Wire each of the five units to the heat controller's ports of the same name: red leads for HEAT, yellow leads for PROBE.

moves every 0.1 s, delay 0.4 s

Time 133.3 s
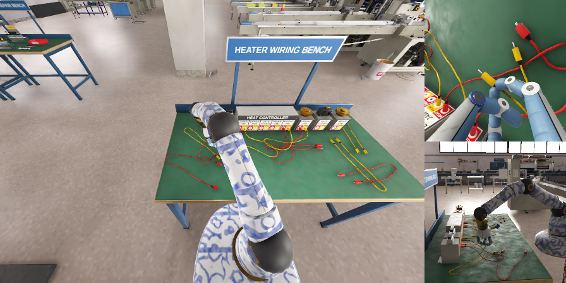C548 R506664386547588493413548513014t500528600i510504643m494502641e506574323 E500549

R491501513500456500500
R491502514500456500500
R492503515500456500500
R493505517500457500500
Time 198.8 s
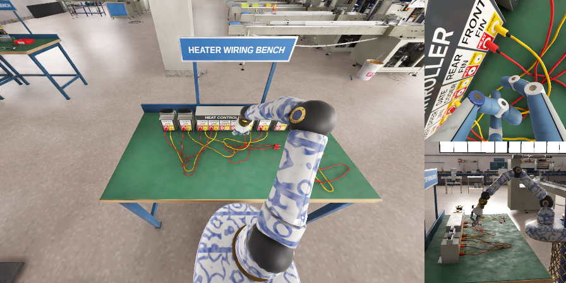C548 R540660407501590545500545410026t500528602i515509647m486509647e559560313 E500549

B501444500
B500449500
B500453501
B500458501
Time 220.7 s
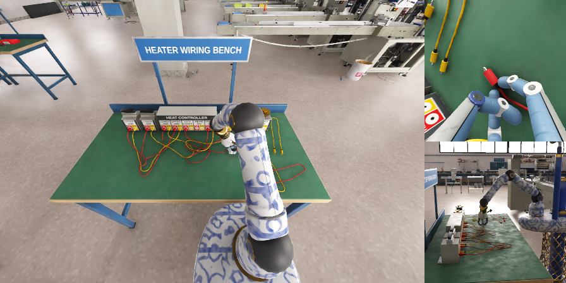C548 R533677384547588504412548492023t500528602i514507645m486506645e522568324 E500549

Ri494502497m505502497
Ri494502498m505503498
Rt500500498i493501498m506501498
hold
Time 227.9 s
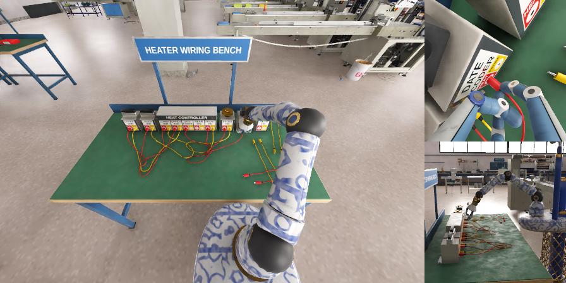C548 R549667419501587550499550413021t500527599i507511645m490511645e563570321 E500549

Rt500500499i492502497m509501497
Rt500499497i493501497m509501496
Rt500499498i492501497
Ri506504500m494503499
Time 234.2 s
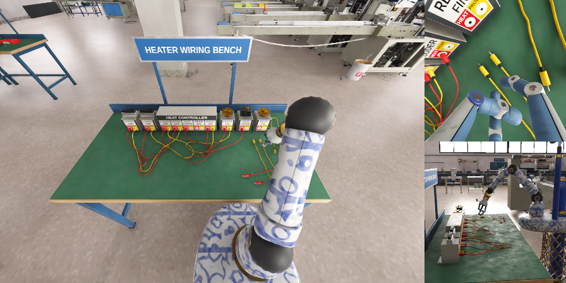C548 R578664390485588545526547416026t500528602i515509646m485508647e552556312 E500549

R500502501
hold
hold
R499502504
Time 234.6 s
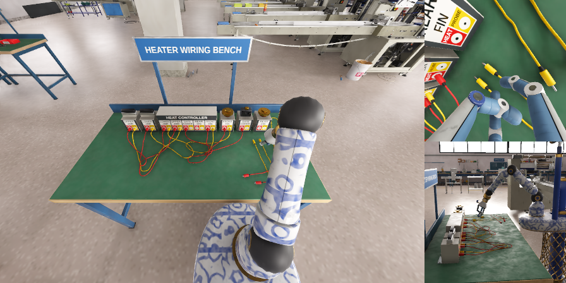C548 R579668393492588546515547413026t500529602i515509646m485508647e551558314 E500549

R499505507
R499510511500501500500
R499514512
R499516509
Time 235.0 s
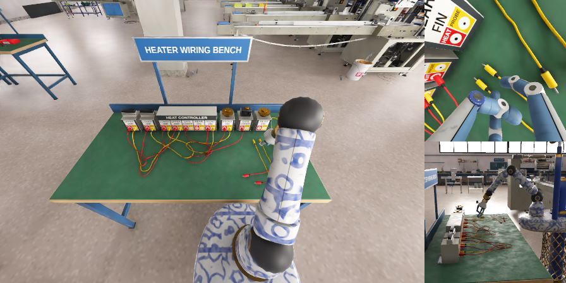C548 R579669393492588546515547413026t500528602i515509646m485508647e551558315 E500549

R500515505
R500511501
R500507500
Rm500502501
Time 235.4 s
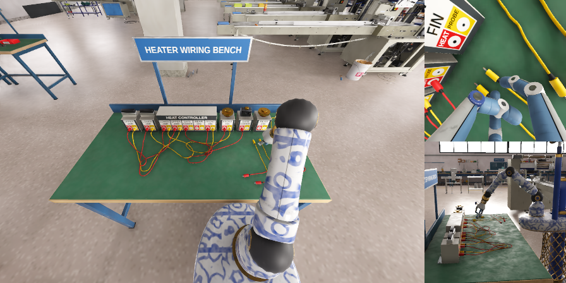C548 R578673398492588546514547413026t500529602i515509646m485508647e551563319 E500549

Ri501504502m499505502
Ri501506503m499508503
Ri501508503m498511503
Ri492500500m509502500
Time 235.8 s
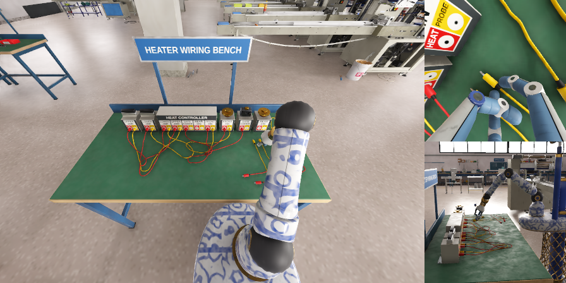C548 R578677399493588547514547413024t500528602i515506645m485506646e553564320 E500549

Ri487494493m514495493
R499505500
Rt500500499i494498496m505498496
Ri494501498m504502499
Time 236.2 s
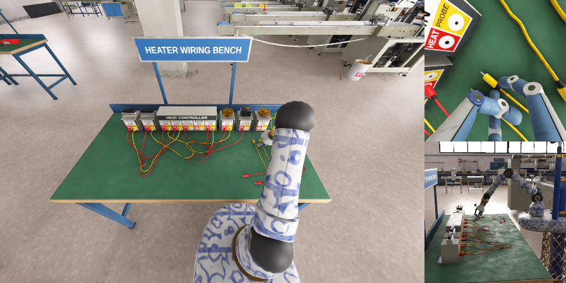C548 R578676399493588547514547413023t500528602i513507646m487507646e553564320 E500549

Rt500500501i493502498
Rt500500501i493501497m504501498
Rt500499498i493500497m504501499
hold
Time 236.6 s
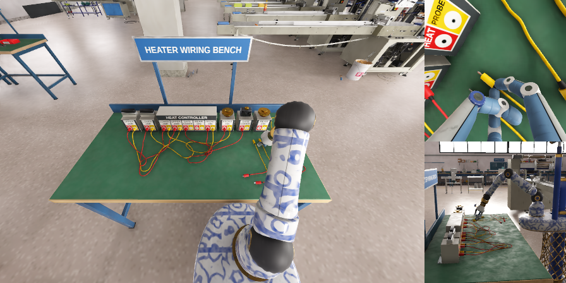C548 R578678398492588546514547413015t500528602i509503643m492503643e553565320 E500549

hold
hold
R500494500
R500486500500501500500
R502472500500503500500
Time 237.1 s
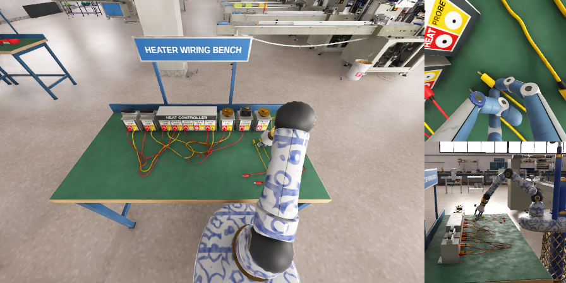C548 R578678398493588546514547413015t500527600i509503644m491503644e553565320 E500549

R505464502500505500500t500501501i492498496m508498496
R516471510499509500500t500501502i491497495m509497495
R524486518499511500500i490497494m511497494
R520503524499509500500t500500499i490497494m511497494
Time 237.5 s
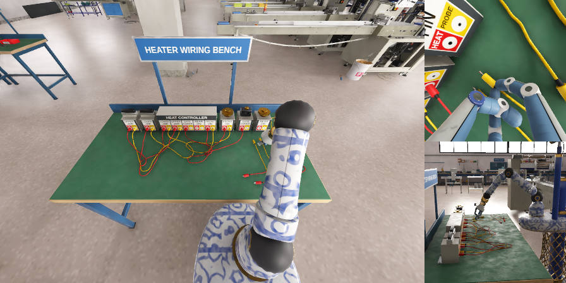C548 R578672398493588547512547413015t500527600i508504644m491505645e550562318 E500549

R510511524500506500500t500499497
R503511520500503499500i490497494m511497494
R500508513
R500504506
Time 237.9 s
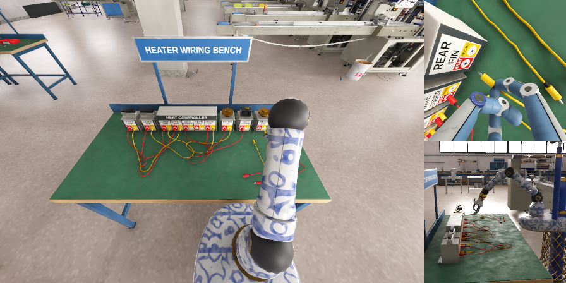C548 R586665405499589546501546411014t500528601i507502643m491503644e547564321 E500549

R500501502
hold
hold
hold
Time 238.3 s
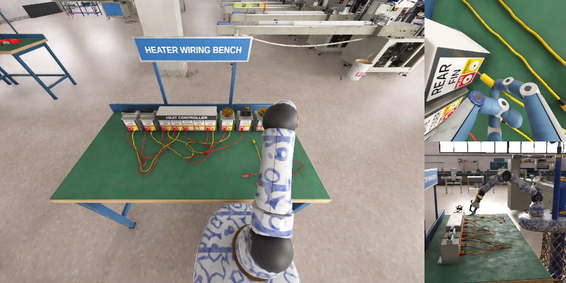C548 R587669411500589546499546411013t500527599i508501642m491503644e547570325 E500549

hold
hold
hold
hold
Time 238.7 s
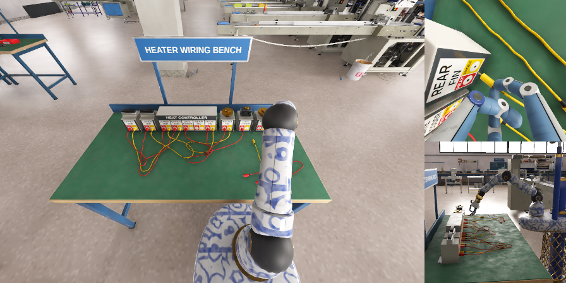C548 R587669411501589546499546411013t500527599i508501642m491503644e547570325 E500549

hold
R501501502500501500500
R502501503
R502502505500502500500
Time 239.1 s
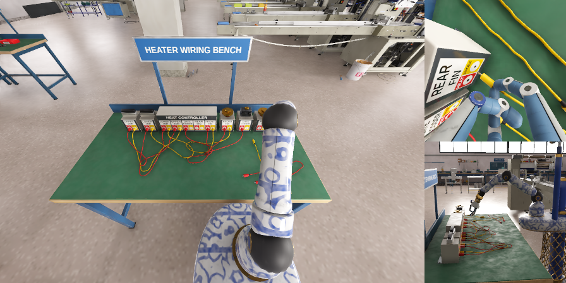C548 R587669411501589546499546411013t500527599i508501642m492503644e547570325 E500549

R502501507
R501500507
R500500506
R500500504
R500500503
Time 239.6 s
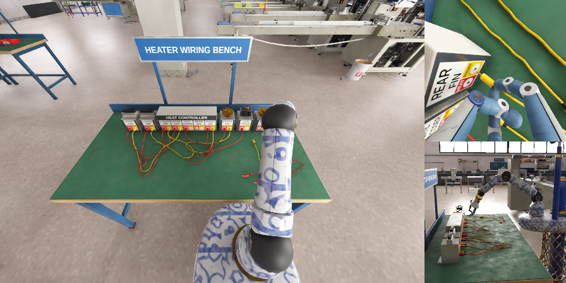C548 R588669412501589546497546411013t500527599i508501642m492503644e547572327 E500549

hold
hold
hold
R499499503
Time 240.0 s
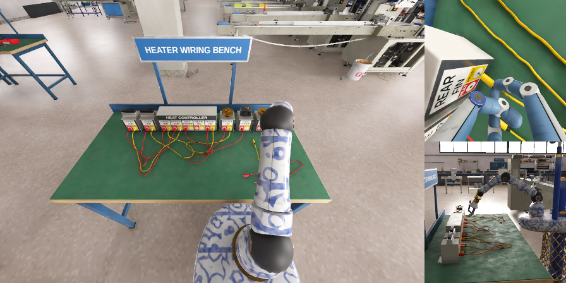C548 R588670414502589546497546411013t500527599i508501642m492503644e547573328 E500549

R499499506500499500500
R499498509500498500500
R499498509
R499497510t500501503
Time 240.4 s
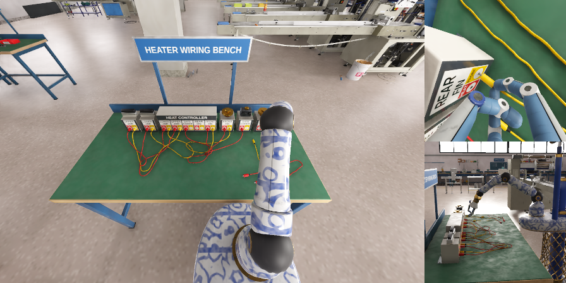C548 R588669415502589546497546411013t500527599i507502642m492503644e547573328 E500549

R499497511501499500500t500501500i489494493m510495494
R499497512t500500499i489492492m510493494
R500497510i489491492m509493494
R499497509t500499500i489489492
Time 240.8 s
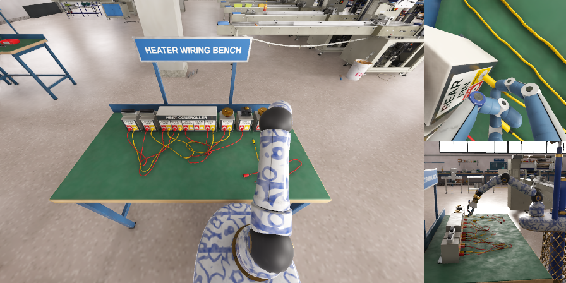C548 R587669418501589545498545411015t500527599i508506643m492506644e547575330 E500549

R499498509t500500501i490487492m509489493
hold
hold
R499500504
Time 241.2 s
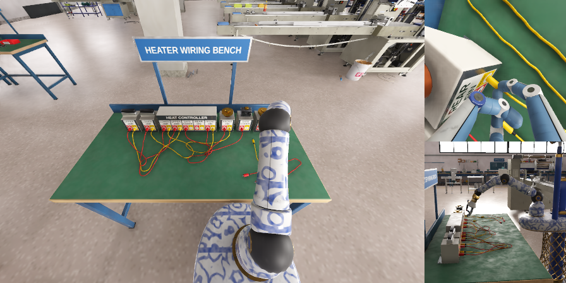C548 R588668420500589545499545411019t500527598i508510644m492510645e547577330 E500549

R499501500
R499503497
R499503495
R499503494t500500499m509493494
